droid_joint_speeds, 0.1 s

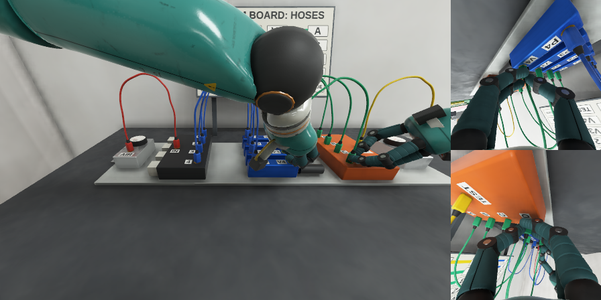R joints 61 83 -77 96 -46 28 6, 511 -302 65, 42 58 -70, -91 32 -27, 0, tips 0 -8 144, 12 -2 143, -12 16 148. L joints 89 22 -89 94 -145 56 146, 505 -144 75, 59 -40 -70, 74 60 28, 0, tips 0 7 143, 12 -3 143, -12 -9 145. Torso joints 485. Base. Head 0 29. Camera 199 0 248, 88 0 -48, 0 -100 0

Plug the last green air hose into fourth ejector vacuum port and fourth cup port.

[0.00, 0.01, -0.01, 0.02, -0.01, -0.01, 0.01, 0.94, 0.000, -0.028, 0.005, 0.000, 0.053, 0.007, 0.000, 0.027, 0.001, 0.00, 0.01, 0.00, 0.02, -0.01, 0.01, 0.01, 0.80, 0.000, 0.013, 0.003, 0.000, 0.000, 0.000, 0.000, -0.017, -0.003, 0.001, 0.000, 0.000, 0.00, 0.00, 0.00]
